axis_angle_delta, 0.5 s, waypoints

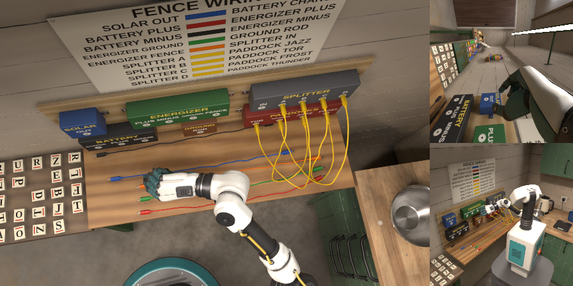R 471 -182 300, 71 48 -51, -31 87 38, 14, tips 16 26 124, 15 67 125, 6 43 74, -10 41 66, -21 39 60. Base. Camera 244 -290 1293, 26 -7 -96, -25 -97 0

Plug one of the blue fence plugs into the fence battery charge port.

position: -0.1 -0.1 0.0; rotation: 0.77 0.01 -0.64 0.1; gripper: 1.4; thumb: 0.0 0.0 0.0; index: 0.0 0.0 0.0; middle: 0.0 0.0 0.0; ring: 0.0 0.0 0.0; little: 0.0 0.0 0.0
base: -1.5 3.9 2.5
